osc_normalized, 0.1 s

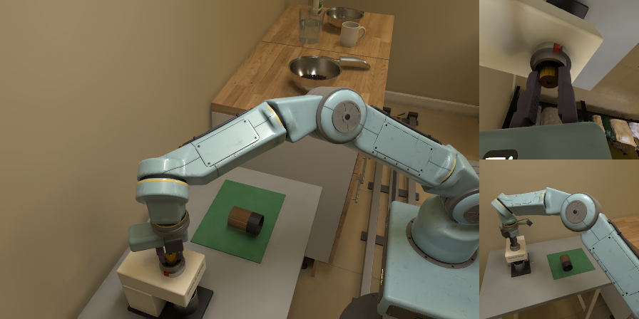R 608 361 201, 0 1 -100, -82 -57 0, 22. Base. Camera 340 717 813, 27 -71 -65, -94 -35 0

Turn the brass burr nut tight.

[-0.005, 0.018, 0.000, -0.003, 0.014, -0.312, 1.00, 0.000, 0.000, 0.000]
